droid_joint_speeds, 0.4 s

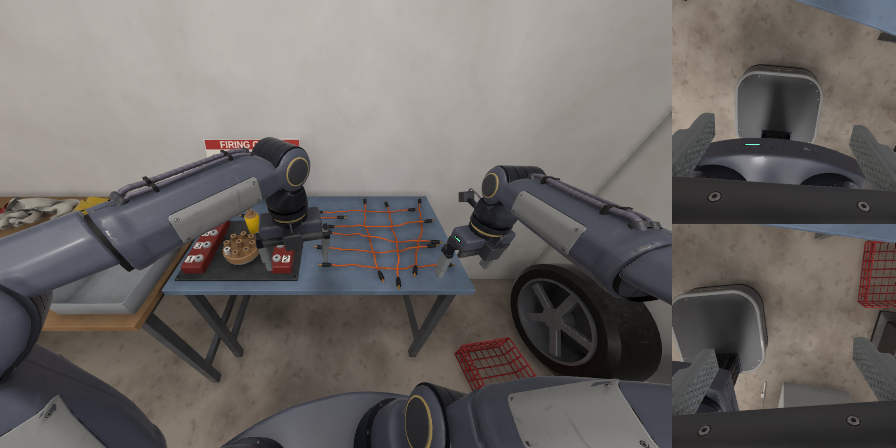R joints 20 -8 2 103 -19 80 -15, 309 -380 289, 0 0 -100, 0 -100 0, 110. L joints -30 24 19 82 -21 90 51, 375 -2 336, 0 0 -100, 0 -100 0, 110. Torso joints 495. Base. Head -12 42. Camera 49 -18 716, 73 -16 -66, -21 -98 0

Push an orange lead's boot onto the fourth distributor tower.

[0.00, -0.01, 0.00, 0.00, 0.00, 0.00, 0.00, 0.00, -0.01, -0.01, 0.00, 0.01, 0.00, 0.00, 0.01, 0.00, 0.000, 0.183, 0.002, -0.139, 0.00, 0.00]
